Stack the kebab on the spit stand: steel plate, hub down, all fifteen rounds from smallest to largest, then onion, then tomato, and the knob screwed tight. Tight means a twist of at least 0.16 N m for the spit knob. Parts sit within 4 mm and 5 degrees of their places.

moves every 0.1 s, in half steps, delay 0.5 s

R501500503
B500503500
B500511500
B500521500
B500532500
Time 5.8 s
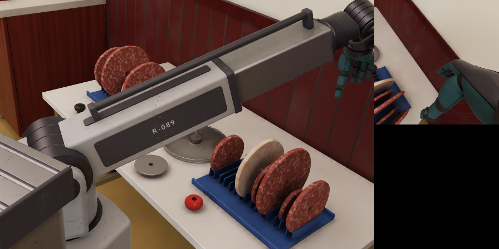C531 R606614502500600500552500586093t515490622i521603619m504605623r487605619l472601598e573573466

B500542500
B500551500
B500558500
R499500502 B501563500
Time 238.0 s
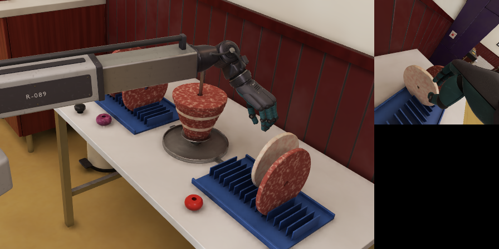C531 R567661528517598507579490440027t515526622i521569623m504568623r488569620l472571608e512616527

hold
hold
R510516507
R518532514
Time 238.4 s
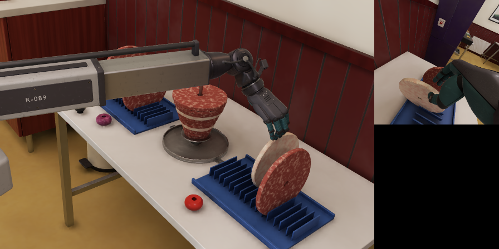C531 R576663524526594520564499423027t515526622i521569623m504568623r488569620l472571608e519618522

R520540514
R514540512
R511536510
R507528508
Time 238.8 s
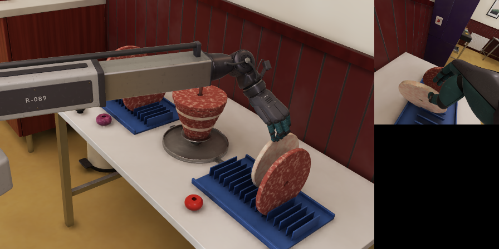C531 R577663523527594521562500421027t515526622i521569623m504568623r488569620l472571608e520618522

R504514504
hold
hold
R499500502t500503500m500498500r500497500l500497500
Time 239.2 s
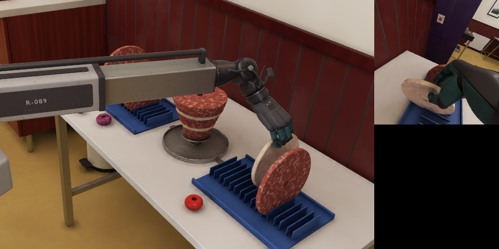C531 R580671526527594521562500421027t515526622i521569623m504568623r488569620l472571608e524624524

Rt500506500i500497500m500495500r500494500l500493500
Rm500495500
Rt500506500i500496500m500495500r500494500l500494500
Rt500505500i500496500m500495500r500494500l500496500
Rt500505500i500496500m500495500r500494500l500496500
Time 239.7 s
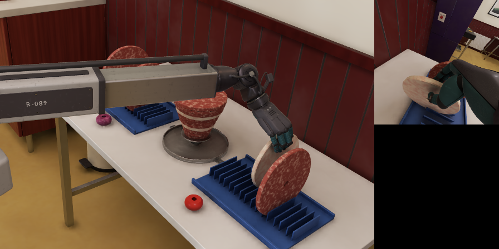C531 R581675527527594521562500421027t515526622i521569623m504568623r488569620l472571608e525628525

Rt500500499i500496500m500495500r500498500
Ri500496499m500499500r500500499l501497500
Ri500495499l501497500
Rl500497500
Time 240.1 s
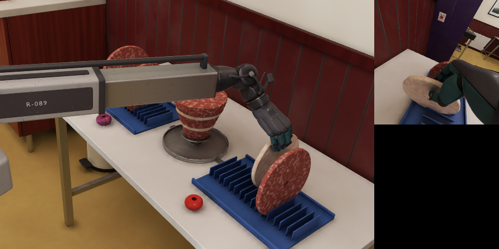C531 R581675527527594521562500421017t515532622i521566623m504563623r488562620l472564608e525628525

Rt500502500i500504501m500498500
Rt501516495i500498499m500495498r500499500
Rt503528487i499489497m500491496r500497499
Rt505535481i499482494m500488494r500496499l501498500
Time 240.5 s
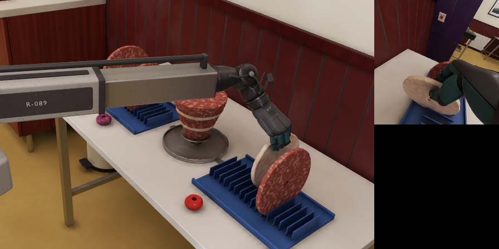C531 R581675527527594521562500421013t515532622i521561622m504559624r488559620l472560608e525628525

Rm501487494r500495498
Rt505534482i499482494m501485494l501496499
hold
R499498502l501497499
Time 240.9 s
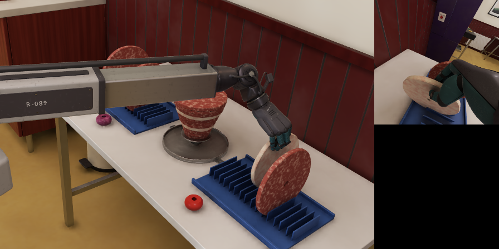C531 R581675527527594521562500421011t515533622i521561622m504559624r488560619l472558608e525628525

R495488497t505535481m501487494l501500500
R490474493
R485458490
R481444488
R476434486504502502500i502484494m502486493r501497499l500498500
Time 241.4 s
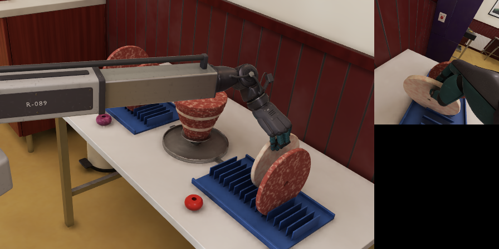C531 R581675527527594521562500422008t515535622i519558622m503558624r487558619l472557607e525628525

R471428486507502504500
R466418496521502508500
R460414509536504514500t503533481i499481493r500499500l501498500
R459418519543504517500
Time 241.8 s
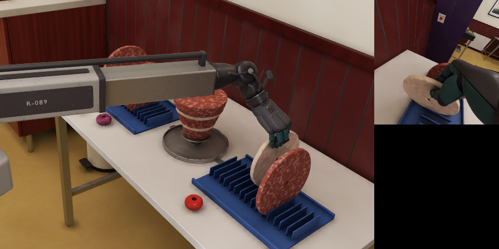C531 R580671525527594522562500422008t514535622i518558622m503558624r487558619l472558608e523624524

R461424525546502519500
R464430527548502520500
R464430527548502520500
R464432527547502522500
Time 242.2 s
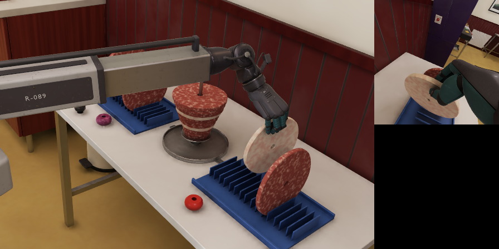C531 R574656523525593528561507421008t517536622i522560622m503558624r488557618l472556607e518611519

R466434528547502522500
R467436530547502522500
R467440530547502522500
R468446533549502523500
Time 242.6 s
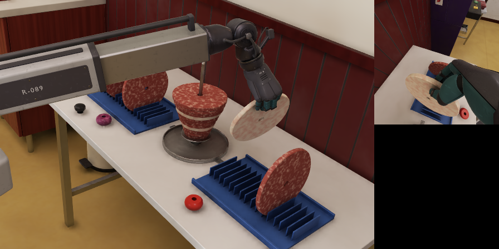C531 R566642528516584552557535425008t516536622i522560622m503558624r488557619l473555607e516594511

R466450536550502521500
R462460544550502521500
R459472551549502523500
R455490558548502524500
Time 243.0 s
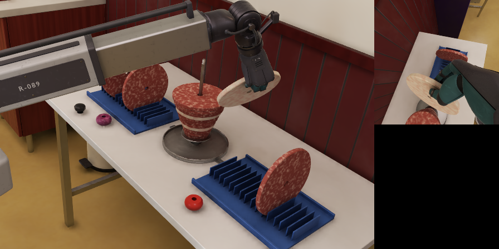C531 R559628534507564576548565441008t516536622i522559622m504558624r488557619l473554607e515584503

R450508564548502524500t502535480i498483494
R443532568545502525500
R441550569544502524500
R446560558540502523500
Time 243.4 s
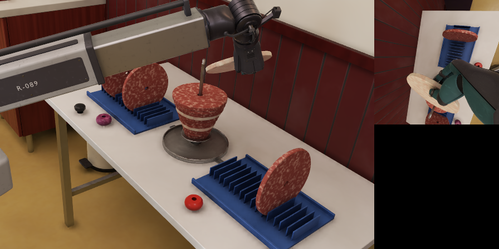C531 R550615543501532595534589469008t516535622i522559622m504558623r488557619l473554607e513582497

R453558548533500519500
R466544532522500514500
R478530520515500510500
R489516512
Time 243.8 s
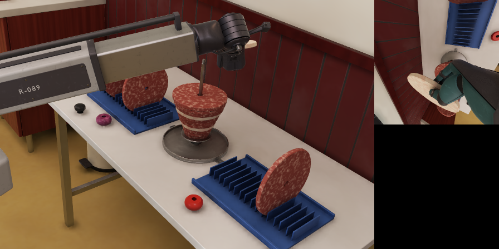C531 R540616556500501600517599499008t515535622i520559622m503558623r488557619l473554607e507593499

R495508509505500503500
R497504505
hold
hold
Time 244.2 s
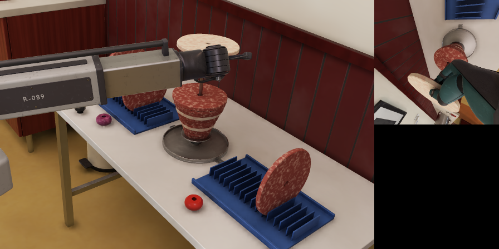C531 R530626565502479598504598521008t515535622i520559622m503558623r488557619l473554607e500611502

R499498502504500502500
hold
hold
R501510498501500498500
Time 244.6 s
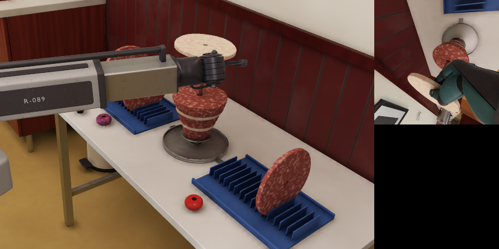C531 R528629567503475597502597524008t515535622i520559622m503558623r488557619l473554607e499615503

R499522497500500496500i500484494m502485492
R499526497503500495500
R500522500502500496500
R500522500t503536479i500485495m498486494
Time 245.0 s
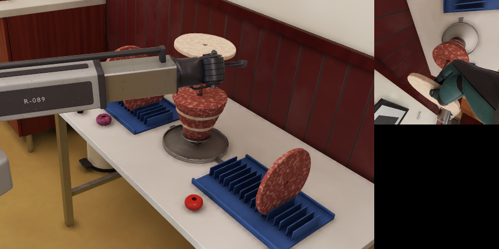C531 R528629567503475597502597525008t515535622i520559622m503558623r488557619l473554607e499615503

R499520502
R499518502
R499518502
R502520501t504536479m502485493
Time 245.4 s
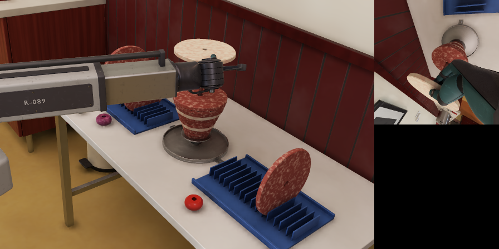C531 R528632566503475597504597525008t515535622i520558622m507558623r488558619l473554607e498618503

R502522501
R499534502499500502500
R499546502495500502500
R500550500488502501500
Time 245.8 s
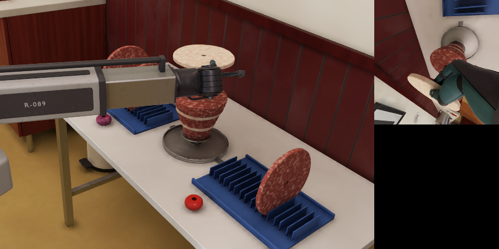C531 R528637566502475597505597525009t514535622i521558622m503558623r488558619l473555607e498622503

R500548500481502502500
R499542502483500503500
R499534502488500501500
R500518500
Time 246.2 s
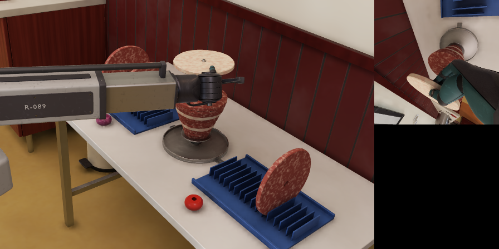C531 R528643566502476597505597524008t515535622i521558622m506558623r488558619l473555607e498627503

R500506500
hold
hold
R499506497493500501500t503529486i499489496m499489495
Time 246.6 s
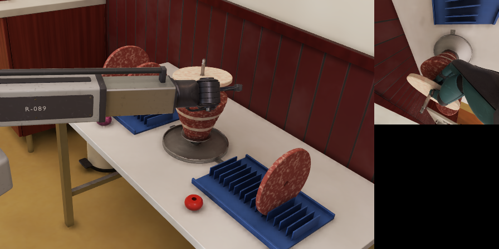C531 R528653566503487599504599513009t515535622i521558622m506558623r488558619l473555607e498631504

R499514493484502501500t501510497i500496499m499496499r500499500
R500514491475502501500t500499500i500501500m500501500r500501500l500501500
R500512487470502501500
R499510484468502502500t499499499m501501499r500502500l500501500
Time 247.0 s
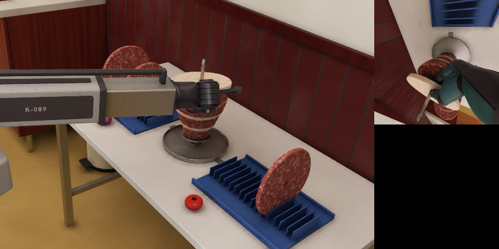C531 R528656566503490599505599510008t515535622i521558622m506558623r488558619l473555607e498632505

R499508484470502503500i500499500l500502500
R500506482479500501500t500497500i500502501m501503500r500503500
R499504479t500494500i500506501m500506500r500507500l500506500
R500508478497500501500t500493500i500510501m499509500r500510500l500514500
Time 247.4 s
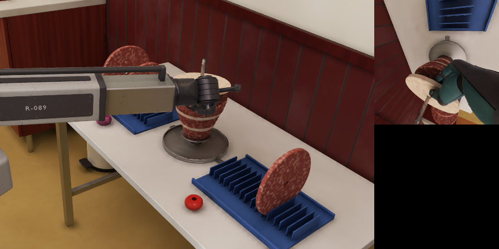C531 R528659566504500600505600500011t515534623i521560622m506559624r488558619l473555607e498629507

R499512479i499509500m498507499r500508500
R499510479t500498500i499507499m498505499r500506500l499508500
R497504479i500501499m498500499r500503500
R494498472498500499500i500497499m498498499r500499500
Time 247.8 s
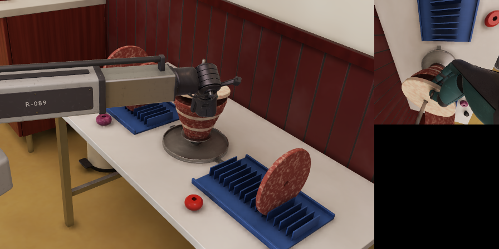C531 R528661562505519598504598481013t515533622i521561622m507561623r488560619l473558608e497624509

R486488470493498496500i500496499m499497500r500497500
R463466493480494490500i500497500m500497500
R440450526467490486500
R428452558460488482500
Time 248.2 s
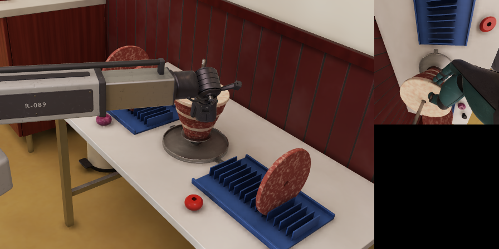C531 R528663557505521598504598479031t515526622i521572624m506572624r488570619l473571608e497625505

R429464578459488479500
R433478592462488478500
R437490598463488479500
R440498600465490480500
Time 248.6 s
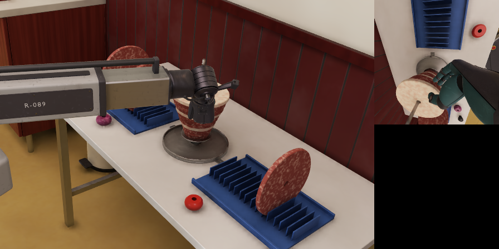C531 R524660552504527596507596473028t515526622i521569623m504569623r488570619l472571608e493621503

R440500600465490480500
R442502601465490480500
R443504599467490481500
R443506599467490481500
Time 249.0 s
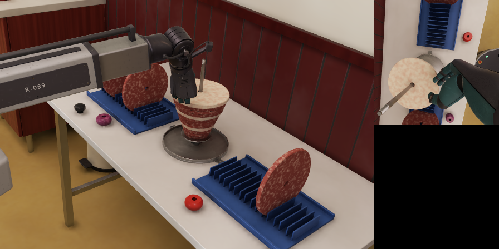C531 R509653566502553585524582448028t515526622i521569623m504569623r488569619l472571608e477608524

R444506602465490480500
R444508602465492480500
R444510602467492481500
R445510600467492481500
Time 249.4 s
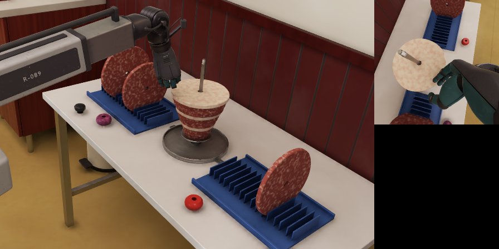C531 R496654586505572569540562432028t515526622i521568623m504569623r488569619l472571608e462605551

R447512596467492481500
R452516586471492483500
R461518572476494486500
R475516550484496492500
